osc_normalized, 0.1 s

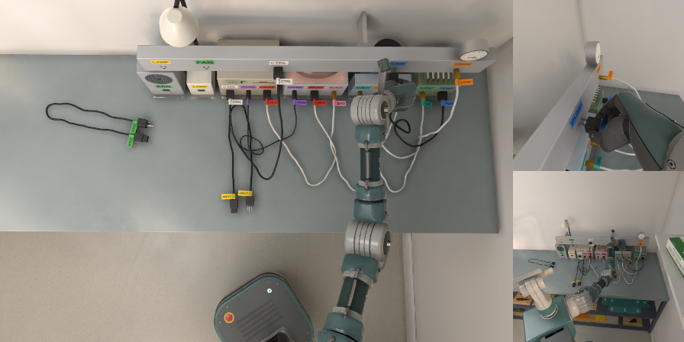R 542 -756 1082, 50 -37 -79, -59 -80 0, 10, tips 15 29 124, 15 63 125, 6 45 63, -10 43 56, -22 42 51. Base. Camera 420 -220 2125, 11 -8 -99, -54 -84 0

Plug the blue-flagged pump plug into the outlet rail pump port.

[0.009, -0.005, 0.004, 0.008, 0.012, 0.007, 1.00, 0.000, 0.000, 0.000, 0.000, 0.000, 0.000, 0.000, 0.000, 0.000, 0.000, 0.000, 0.000, 0.000, 0.000, 0.000, 0.000, 0.000, 0.000]
